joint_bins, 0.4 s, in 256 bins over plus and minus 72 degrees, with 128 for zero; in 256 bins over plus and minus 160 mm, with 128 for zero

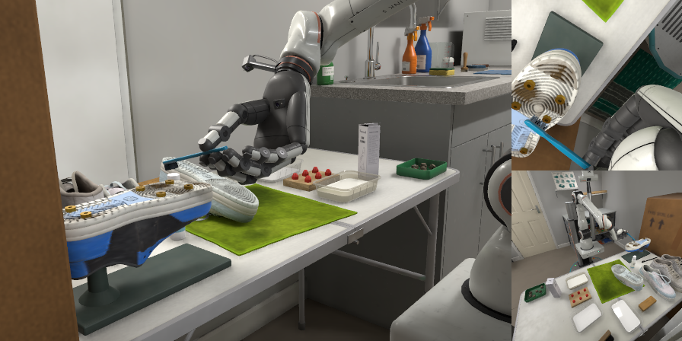R joints -7 -11 126 26 88 58, 420 285 922, 2 100 -9, -19 -8 -98, 0, tips 22 55 176, 29 76 178, 6 75 177, -17 73 172, -39 74 155. Torso joints 282. Base. Camera -112 767 1072, 66 -71 -24, -74 -67 -3

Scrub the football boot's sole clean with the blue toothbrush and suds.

129 137 130 133 123 123 0 128 128 128 128 128 128 128 128 128 128 128 128 128 128 128 128 128 128 128
